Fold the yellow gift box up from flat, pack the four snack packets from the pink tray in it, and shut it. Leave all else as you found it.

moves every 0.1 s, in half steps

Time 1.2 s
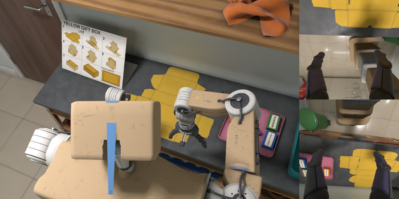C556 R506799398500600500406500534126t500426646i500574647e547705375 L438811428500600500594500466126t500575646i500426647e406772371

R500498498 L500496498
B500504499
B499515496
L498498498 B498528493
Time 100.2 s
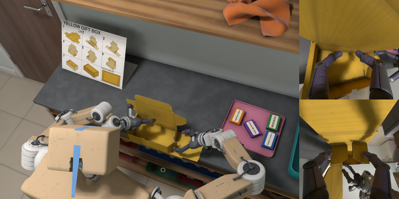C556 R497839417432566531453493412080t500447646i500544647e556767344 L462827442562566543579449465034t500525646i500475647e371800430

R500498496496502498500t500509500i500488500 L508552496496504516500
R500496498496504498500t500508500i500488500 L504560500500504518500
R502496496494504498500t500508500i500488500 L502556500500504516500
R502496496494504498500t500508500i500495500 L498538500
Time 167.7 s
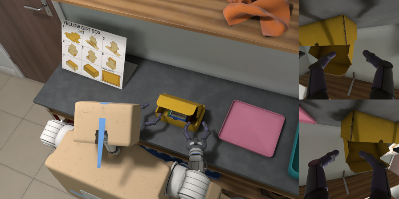C556 R518823431505511599401510504052t500465646i500534646e552815326 L467825456571512570431491572083t500550646i500451648e367826416

R502444506538440454500 L480484530552546504500t500530500i500469499
R502440506536430456500i500501500 L480486532550552506500t500519499
R500440506528424466500 L482492532542558510500t500506500
R496442508514418474500 L484498534534562514500t500501500
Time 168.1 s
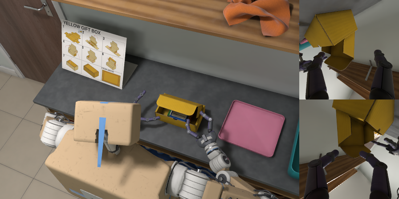C556 R517812432464493593412537469054t500465646i500535646e570793325 L464823461589497545457465583126t500575646i500426647e349809435

R492444512494414482500 L486506538520566522500
R488450520474418486500 L492514538508566530500
R484456528452428486500 L500522536492562540500
R480462534438440482500e509436632 L506528534480552548500
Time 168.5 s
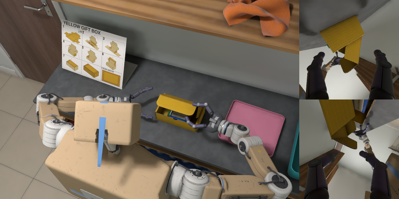C556 R513802436417514554452532418054t500465646i500535646e577780338 L464828468598517497510457590126t500575646i500426647e346791449

R476468540428458472500e495414654 L514528528472542554500
R476474544426472460500 L518530524468532558500
R476478544428488448500 L522530518466520564500
R476482544436500436500 L522528514470510562500
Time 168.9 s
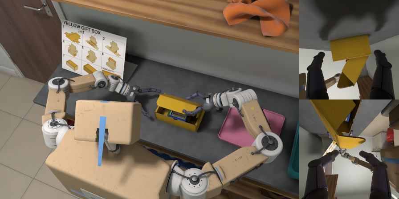C556 R508800445421557522470495405054t500465646i500535646e572761368 L468836472581551470540490591126t500575646i500426647e363779460

R476484542444510426500 L514514508482504542500
R478488538456514426500
R484488522476510450500 L500496496
R492492506492504478500
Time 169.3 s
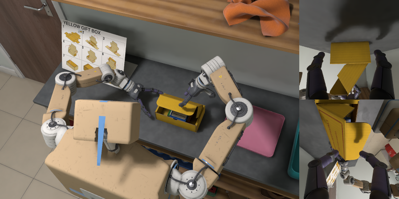C556 R505799451451587508460485410054t500465646i500535646e551738390 L468838472574558466541500591126t500575646i500426647e373774463

R502498498
hold
hold
hold
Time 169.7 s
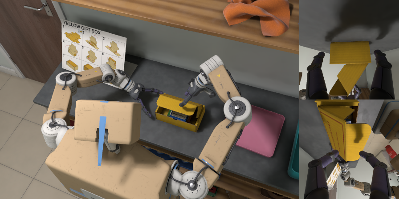C556 R506799451452587507459485410054t500465646i500535646e549737391 L469838472574559467541500591126t500575646i500426647e373774463

hold
L500496500
hold
hold
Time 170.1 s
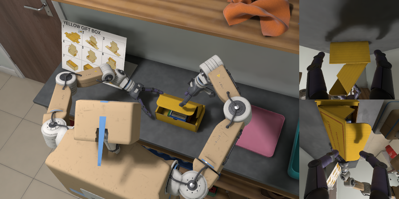C556 R506799451452587507459485410054t500465646i500535646e549737391 L469837473574559467541500591126t500575646i500426647e373774463

hold
Lt500502499i500498499
Lt500509495i500491496
Lt500518488i500481489
Lt500523483i500476485
Lt500519484i500479485
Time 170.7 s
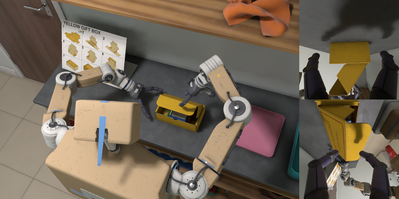C556 R506799451452587507459485410054t500465646i500535646e549737391 L469838473574559467541500591126t500587639i500415641e373774463

Lt500511490i500487490
Lt500504496
hold
hold
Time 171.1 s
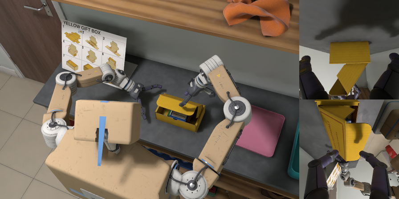C556 R506799451452587507459485410054t500465646i500535646e549737391 L469838473574559467541500591126t500601626i500398629e373774463

R498500496502500498500 L510500492t500488510i500513508
R496504494 L518502488
R494508492502500500500 L524502486t500488509i500513508
R494508492504502500500e506504496 L524500488t500488509i500511507
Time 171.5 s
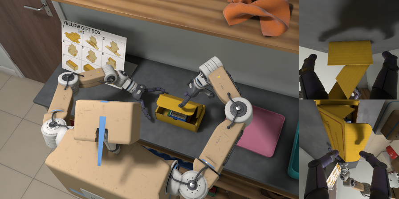C556 R505800451452587508459486410054t500465646i500535646e550738391 L472838471574559466541500591126t500589636i500411637e376774463

R494508492 L524502486i500505504
R494506492 L524502486t500497502i500504503
R494508494502500498500 L522502488t500497502i500504503
R496506494504500498500 L520502488t500498501i500505503
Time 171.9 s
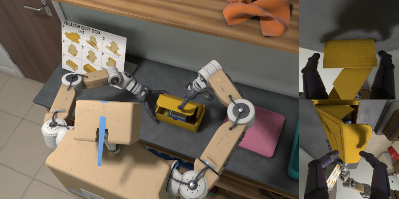C556 R504803450454588510458489410054t500465646i500535646e552739390 L477840469574559466542500591126t500582641i500417641e380776463

R496502494 L512500490t500489505i500517507
Lt500497501i500507503
Lt500490504i500518506
Lt500505498i500493497
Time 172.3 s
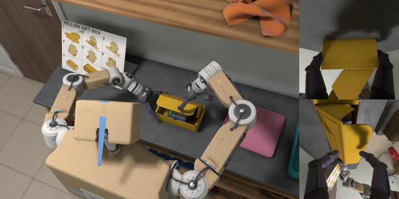C556 R504803450454588511458490410054t500465646i500535646e553739389 L478840468574559467541500591126t500575645i500429646e381776463

Lt500506498i500491497
Lt500508497i500488496
R500500496 Lt500503499i500495498
R502500496 Lt500499500
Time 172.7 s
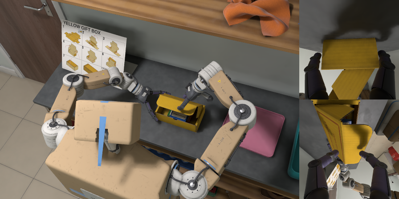C556 R504803450454588511458490410054t500465646i500535646e553740389 L478840468574559467541500591126t500583642i500418643e381776463

Li500501500
R500498496 Li500501500
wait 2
R496502498 Lt500489504i500512504
R494506498 Li500511504
